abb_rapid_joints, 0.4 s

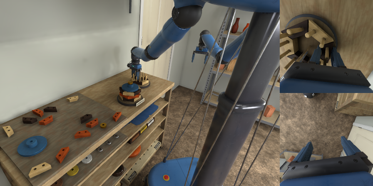R joints 5 37 75 0 -112 23, 636 -261 176, 0 0 -100, 46 89 0, 94. L joints 8 44 38 1 -83 -65, 656 292 38, -3 -2 -100, 84 54 -3, 34. Torso joints 714. Base. Camera -588 555 613, 84 -21 -49, -21 -98 5
T_ROB_R: MoveAbsJ [4.6,37.4,74.9,0.0,-112.2,22.9], vmax, fine, tool0;
T_ROB_R: g_MoveTo 94.0;
T_ROB_L: MoveAbsJ [7.8,44.1,37.6,0.7,-83.3,-65.2], vmax, fine, tool0;
T_ROB_L: g_MoveTo 34.3;
Set_torso [714.1];
Set_base [0.0,0.0,0.0];

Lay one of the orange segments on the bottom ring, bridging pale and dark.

T_ROB_L: MoveAbsJ [7.8,43.7,38.8,0.6,-84.1,-65.1], vmax, fine, tool0;
T_ROB_L: g_MoveTo 41.9;
Set_base [0.0,-0.1,0.0];
